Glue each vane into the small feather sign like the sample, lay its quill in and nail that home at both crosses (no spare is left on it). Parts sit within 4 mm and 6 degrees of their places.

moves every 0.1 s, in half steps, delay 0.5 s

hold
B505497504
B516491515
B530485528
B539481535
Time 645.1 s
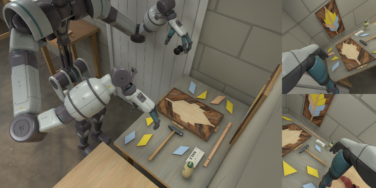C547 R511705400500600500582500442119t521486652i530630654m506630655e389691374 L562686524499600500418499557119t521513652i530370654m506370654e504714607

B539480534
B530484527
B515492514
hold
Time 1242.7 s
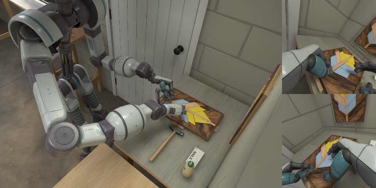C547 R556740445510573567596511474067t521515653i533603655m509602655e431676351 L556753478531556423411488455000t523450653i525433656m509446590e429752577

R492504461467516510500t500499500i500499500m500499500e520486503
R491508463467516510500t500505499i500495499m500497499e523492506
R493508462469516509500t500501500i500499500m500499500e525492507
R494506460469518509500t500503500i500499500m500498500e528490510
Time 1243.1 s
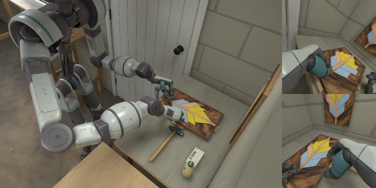C547 R553741430513587548591509459045t521526653i533590655m509592655e428673349 L556753478531556423411488455000t523450653i525433656m509446590e429752577

R492510459467518510500t500499500i500502500m500500501
R492512459467516510500
R492514461469514509500
R494510466475512507500m500500499
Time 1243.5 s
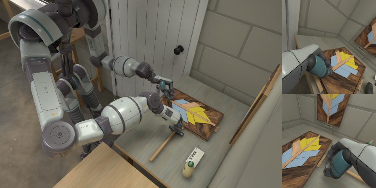C547 R552742421513596526585503447038t521529653i533586654m509588654e432671349 L556753478531556423411488455000t523450653i525433656m509446590e429752577

R495510476481510508500
R498506486
hold
hold
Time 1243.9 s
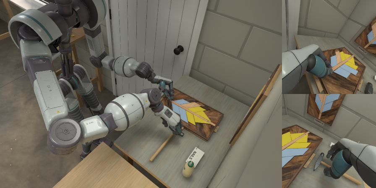C547 R550744410510599502577494437040t521528653i533588654m509588655e437670352 L556753478531556423411488455000t523450653i525433656m509446590e429752577

hold
hold
hold
Rt500496501i500506502m500495498
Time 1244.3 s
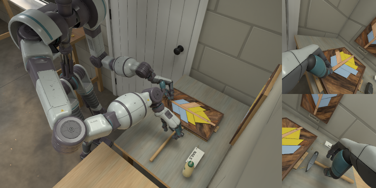C547 R549745406507600494575491434040t521528653i533588654m509588654e439670353 L556753478531556423411488455000t523450653i525433656m509446590e429752577

Rt500483502i497520503m498480485
Rt500472502i494530501m498469463
Rt501469499i491530497m500473452
Rt500475496i492521495m501489463
Ri494510497m501498478
Ri497504499m501500490
hold
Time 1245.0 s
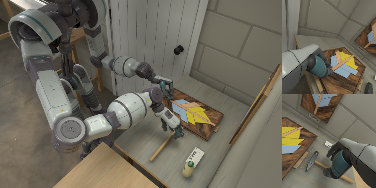C547 R549745407507600494575491434050t521517655i532603657m507573643e439670353 L556753478531556423411488455000t523450653i525433656m509446590e429752577

R501500504t500506502i500498501m500500498 L501500504
R507500529500492500500t500510501i500496501e517496508 L507492525
R511502559500484500500t500513501i500493501e529498514 L516482554
R517500585500478500500t500511500i500491501e540504523 L530476579e526478574
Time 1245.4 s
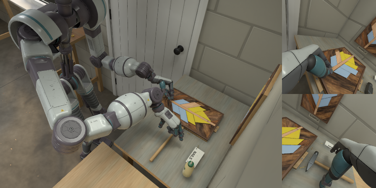C547 R549745407507600494575491434084t521487652i522630653m508554596e439670353 L556753478531556423411488455000t523450653i525433656m509446590e429752577

R521500600501474502500t500510500i500491500e545508532 L538478591e531470585
R523500606501472502500t500510500i500491500e551506537 L535480577
R521504606501472502500t501509499i500490500e551506539 L525488555
R520506603501472502500t501510493i500490500e551508539 L510496528
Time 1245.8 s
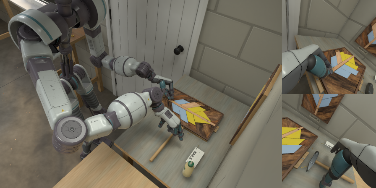C547 R550745410507600494577491437075t521495654i522625654m508554593e443670354 L557752482531557424411488455000t522450653i525433656m509446590e430750581

R522500602502472501500t502511486i500489494e550504541 Lt500498499
R522500602502472501500t502509484i501490488e550504543 Li501503499
R523500604502472499500t501506488i502491484e549504546 Lt500498500
R519506599502474501500t501506493i503492487e545506545
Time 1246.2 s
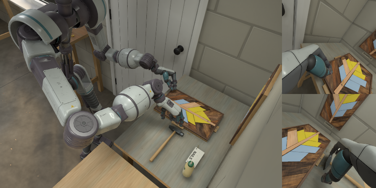C547 R554745432507600495588492453055t521508653i522613655m508554593e453671362 L564748499531556423411488455000t521450653i525433656m509446590e435745596

R517508585502476501500t500508497i502491493e537504541 Lt500497500
R511518557502484499500t500510498i501491497 Li500503499
R505528532500492500500i501494499
R502532512i501495500 L499500498t500498499i500503499
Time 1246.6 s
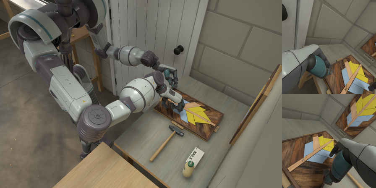C547 R559746454506600497596493472034t524522638i523597645m508554593e464672372 L565747501531557424411488455000t522450653i525433656m509446590e435745597

R501530504t501500500i500496500
R500520500t500499500i500497500
Rt500501500
Rt500500499i500498500
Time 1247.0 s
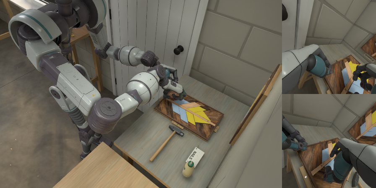C547 R562749470506600498599494486018t524531633i525586635m508554593e470674379 L565747501531557424411488455000t522450654i525433656m509446590e435745597

Rt500504499i501495499m500500497
Rt500501500i500501500m501500500
Ri500502500m500500501
R502502499
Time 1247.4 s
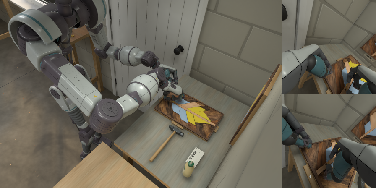C547 R562754471505600498599494487014t524533633i526581635m508554593e470677380 L565747501531557424411488455000t522450653i525433655m509446590e435745597

R502504499
R500508500
R500508500
R502508499
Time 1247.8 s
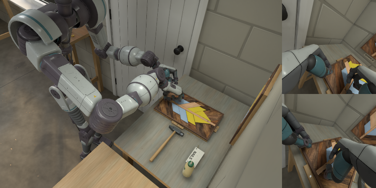C547 R562753471506600498599494487011t524535633i526580635m509554592e470677380 L565747501531557424411488455000t522450653i525433655m509446590e435745597

R502506501
R500506500
hold
hold
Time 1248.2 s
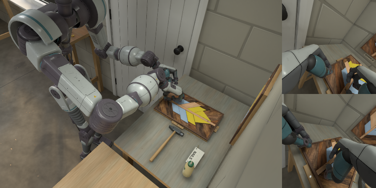C547 R562755471505600498599494487012t524535633i526581635m508554593e469678381 L565747501531557424411488455000t522450653i525433655m509446590e435745597

hold
R500502500
Re501494498
R500502500t500500501
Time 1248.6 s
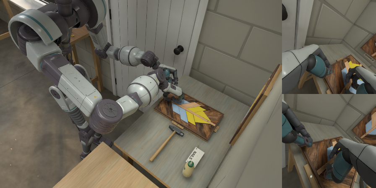C547 R562756471506600498599494487012t524535633i526581635m508554593e469678381 L565747501531557424411488455000t522450653i525433655m509446590e435745597

hold
hold
Rt500503500i500497500
Rt500504500i500496500
Ri500495500
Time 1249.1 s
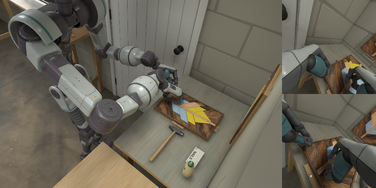C547 R562756471506600498599494487012t524535633i526581635m508554593e470678381 L565747501531557424411488455000t522450653i525433655m509446590e435745597

Ri501495500 Li501502499
Rt500502500i501495500
Rt500497500i500499500 Li500502500
Rt500499499i500499499m500500498
Rt500500499m500499496
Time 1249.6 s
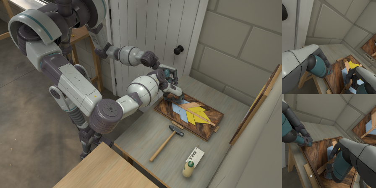C547 R562756471505600498599494487008t524538633i526578635m508554593e470678381 L565747501531557424411488455000t522450653i525433655m509446590e435745597

Rt500502500i500498500
Rm500500496
hold
hold
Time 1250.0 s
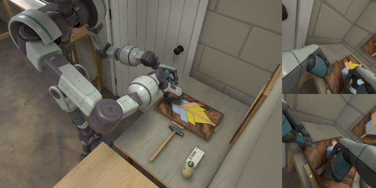C547 R562756471506600498599494487007t524538633i527575635m508554593e470678381 L565747501531557424411488455000t522450653i525432656m509446590e435745597

Rm500500498
hold
hold
Lm500500501
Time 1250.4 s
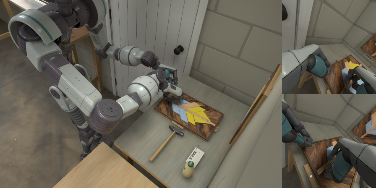C547 R562756471506600498599494487006t524538633i526575635m508554588e470678381 L565747501531556423411488455000t522450653i525433656m509446590e435745597

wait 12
Li500503499
hold
hold
R503502497500490500500 Lm500500499
R507502496502476499500
R510502493502466499500
R512502492500464500500e496470478
R512502492500464500500e499466482
R513502494502462499500t500502500i500498500e500464485
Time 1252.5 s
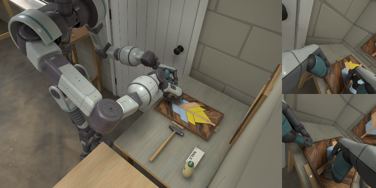C547 R562756471506600498599494488006t524538633i526575635m508554586e470677380 L565747501531557424411488455000t521450653i525433656m508446591e435745597

R513502494502462499500e503464489
R512502492502464499500e508460491
R512504492500464500500e513458496
R514504492500464500500
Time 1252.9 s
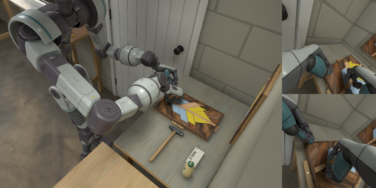C547 R564756470506600499599494512005t524538633i527574635m508554586e469672376 L565747501531557424411488455000t521450653i525433656m509446590e435745597

R512504492502464501500
R512504492502464501500
R514504492500464500500
R516502491500466500500e520468517
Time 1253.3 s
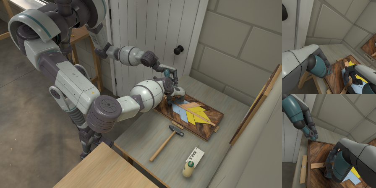C547 R566756469506600501592494538005t525538633i527573635m508554586e471663375 L564747501531557424411488455000t521450653i525433656m509446590e435745597

R516502491500468500500e502514506
R513502494502468499500e489552497
R509502495502466499500e483572499
R505502496500464500500e487568504
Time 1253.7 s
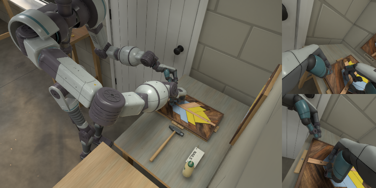C547 R569756469505600503579494561005t525539633i527573635m508554586e476650378 L565747501531557424411488455000t521450653i525433656m509446590e435745597

R504502499500464500500
R501504502502464499500t500503499i501497499
R501502502502464499500 Li501502499
R501502502500462500500e513526530
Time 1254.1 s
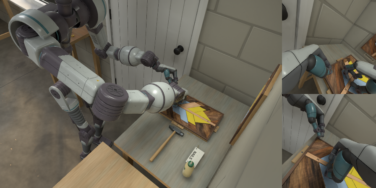C547 R571756467504600504562494578005t525539633i527573635m508554586e475658378 L565747501531557424411488455000t521450653i525433656m509446590e435745597

R502502501500466500500 Lt500499499
hold
R498504501501494502500
Rt500502500 Lt500498500
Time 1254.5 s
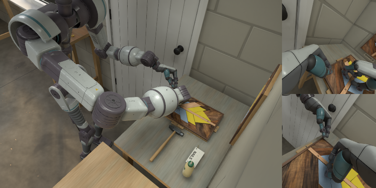C547 R572756467504600505539494592005t524539633i527573636m508554586e474669381 L565747501531557424411488455000t521450653i525433656m509446590e436745597

R500500500
hold
Rt500499500i499503500m500500502
Rt500496501i499507501m500500505 Li500503500
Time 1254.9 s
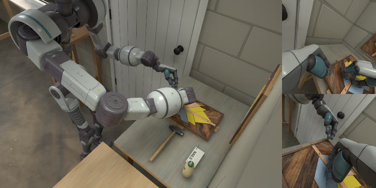C547 R572756468503600506521494597001t524541632i528571635m508554586e476671385 L565747501531557424411488455000t522450653i525433655m509446590e435745597

Rt500494501i499509501m500500507
Ri499507500m500500503
Rt500495501m500501502
hold
